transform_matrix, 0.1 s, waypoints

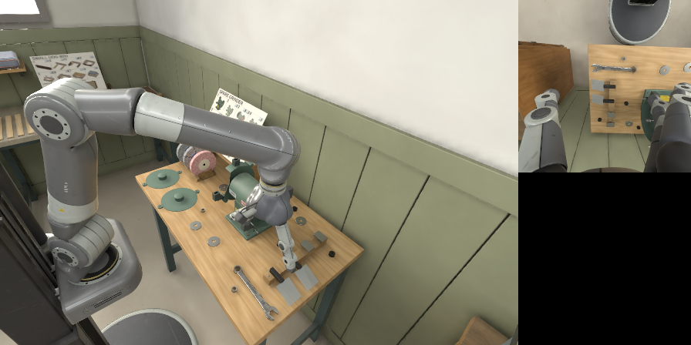R 445 -314 334, 0 0 -100, 0 100 0, 152, tips 0 -93 176, 30 118 162, 0 90 178, -30 118 162. Base. Camera 125 -645 882, 52 62 -58, 79 -61 5
matrix: -1.000 0.000 0.000 0.445 0.000 1.000 0.000 -0.314 0.000 0.000 -1.000 0.334; gripper: 0.152; thumb: 0.000 -0.093 0.176; index: 0.030 0.118 0.162; middle: 0.000 0.090 0.178; ring: -0.030 0.118 0.162
base: 0.000 0.000 0.000

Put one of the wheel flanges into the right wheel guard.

matrix: -1.000 0.000 0.000 0.445 0.000 1.000 0.000 -0.312 0.000 0.000 -1.000 0.334; thumb: 0.000 -0.086 0.176; index: 0.030 0.124 0.156; middle: 0.000 0.084 0.178; ring: -0.030 0.124 0.156
base: 0.000 0.000 -0.001
